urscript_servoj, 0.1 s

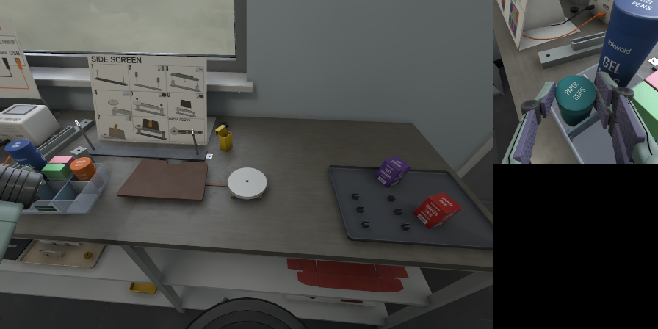R joints -109 77 77 106 143 68 -52, 599 588 84, 48 70 -53, 83 -56 0, 51. Torso joints 555. Base. Head 0 44. Camera 238 0 508, 72 0 -69, 0 -100 0
servoj([-1.9100, 1.3489, 1.3392, 1.8504, 2.4967, 1.1823, -0.9160])
rq_move(147)
set_torso([0.555])
set_base([0.000, 0.000, 0.0000])
set_head([0.0008, 0.7664])

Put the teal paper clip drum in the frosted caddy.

rq_move(115)
set_base([0.000, 0.000, -0.0001])
